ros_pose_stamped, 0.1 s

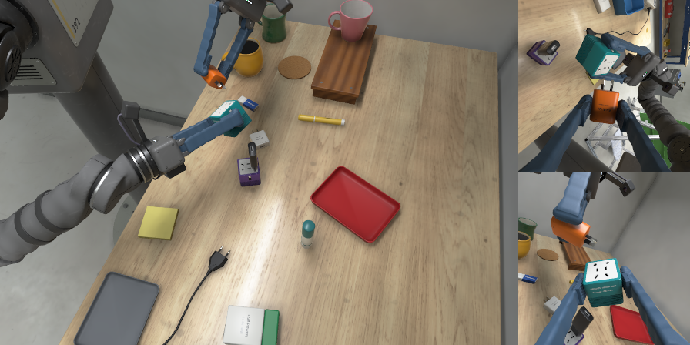R 427 -252 230, 77 63 -11, 55 -57 61, 49. L 399 -167 275, -43 -63 -65, -54 -40 74, 36. Camera 531 -702 748, -6 53 -84, 100 2 -6
right_pose: {position: {x: 0.4272, y: -0.2516, z: 0.2297}, orientation: {x: -0.581, y: -0.465, z: -0.668, w: 0.010}}
right_gripper: {position: 0.0489}
left_pose: {position: {x: 0.3993, y: -0.1675, z: 0.2748}, orientation: {x: 0.833, y: -0.364, z: -0.077, w: 0.410}}
left_gripper: {position: 0.0364}

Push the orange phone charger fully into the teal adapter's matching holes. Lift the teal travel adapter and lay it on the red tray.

right_pose: {position: {x: 0.4461, y: -0.2623, z: 0.2491}, orientation: {x: -0.543, y: -0.486, z: -0.684, w: -0.035}}
right_gripper: {position: 0.0391}
left_pose: {position: {x: 0.4073, y: -0.1850, z: 0.2926}, orientation: {x: 0.834, y: -0.286, z: -0.107, w: 0.459}}
left_gripper: {position: 0.0270}
